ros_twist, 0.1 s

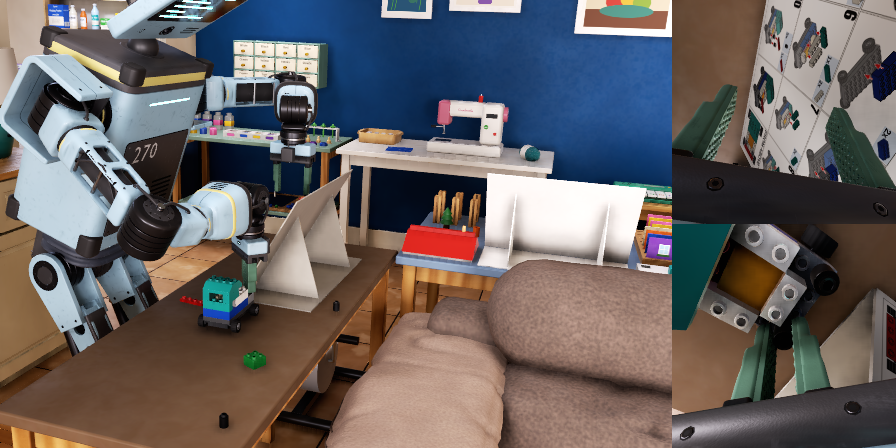R 367 -46 69, 1 0 -100, -72 70 0, 14. L 350 250 237, 0 0 -100, 100 1 0, 70. Base. Camera 1010 -1412 655, -29 92 -28, 95 32 4

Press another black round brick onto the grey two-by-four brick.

right_twist: {linear: {x: 0.000, y: 0.002, z: 0.005}, angular: {x: 0.00, y: 0.00, z: 0.00}}
right_gripper: {position: 0.029}
left_twist: {linear: {x: 0.000, y: 0.000, z: 0.000}, angular: {x: 0.00, y: 0.00, z: 0.00}}
left_gripper: {position: 0.070}
cmd_vel: {linear: {x: 0.000, y: 0.000}, angular: {z: 0.00}}
